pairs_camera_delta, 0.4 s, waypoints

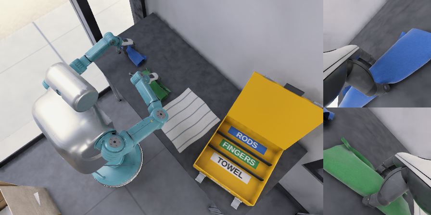R -57 -164 1508, 4 39 92, 79 -58 21, 49, tips 15 6 124, 21 71 126, 4 70 125. L -229 -413 1621, 5 39 92, -79 58 -21, 33, tips 15 -16 124, 21 -63 125, 4 -65 125. Base. Camera 1339, -4 -39 -92

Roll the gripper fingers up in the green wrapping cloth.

R: position x=+0 y=+0 z=+1 grip=-15 thumb thumb_x=+2 thumb_y=+23 thumb_z=-2 index index_x=-1 index_y=-14 index_z=-4 middle middle_x=+0 middle_y=-6 middle_z=-2 | L: position x=+0 y=+1 z=+1 rotation rx=-0.2 ry=-0.1 rz=+0.0 grip=-15 thumb thumb_x=+1 thumb_y=-22 thumb_z=-4 index index_x=-1 index_y=+13 index_z=-4 middle middle_x=+1 middle_y=+9 middle_z=-2 | base forward=+0 left=+0 turn_left=+0.0
